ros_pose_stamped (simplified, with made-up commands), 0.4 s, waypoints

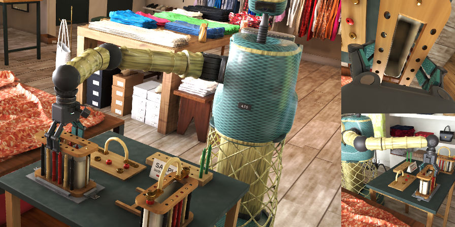R 922 -464 154, 0 1 -100, 98 -21 0, 99. Base. Camera 2037 277 801, -88 -30 -36, -36 93 10
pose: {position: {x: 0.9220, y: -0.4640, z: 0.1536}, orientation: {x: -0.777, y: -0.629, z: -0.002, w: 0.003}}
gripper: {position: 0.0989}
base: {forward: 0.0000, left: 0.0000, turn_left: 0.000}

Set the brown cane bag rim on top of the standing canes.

pose: {position: {x: 0.9225, y: -0.4645, z: 0.1435}, orientation: {x: -0.777, y: -0.629, z: -0.002, w: 0.003}}
gripper: {position: 0.0877}
